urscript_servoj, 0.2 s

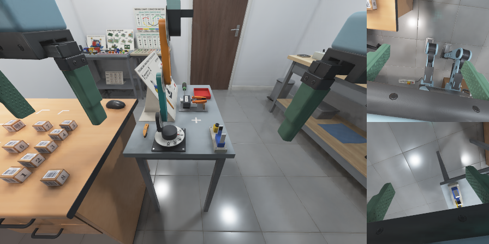R joints 151 39 -68 111 -56 115 -96, 396 -171 305, 0 0 -100, 0 100 0, 110. L joints 157 45 -71 113 -52 115 -100, 379 206 320, 0 0 -100, 0 -100 0, 110. Torso joints 230. Base. Camera 252 11 420, 78 10 -62, 13 -99 0
servoj([2.6376, 0.6745, -1.1820, 1.9437, -0.9837, 2.0104, -1.6720]) # right
rq_move(0) # right
servoj([2.7390, 0.7929, -1.2393, 1.9779, -0.9035, 2.0093, -1.7385]) # left
rq_move(0) # left
set_torso([0.230])
set_base([0.000, 0.000, 0.0000])

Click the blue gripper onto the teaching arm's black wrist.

servoj([2.6368, 0.6756, -1.1818, 1.9438, -0.9842, 2.0101, -1.6731]) # right
servoj([2.7390, 0.7914, -1.2400, 1.9765, -0.9036, 2.0099, -1.7384]) # left
set_base([0.019, -0.030, 0.0736])
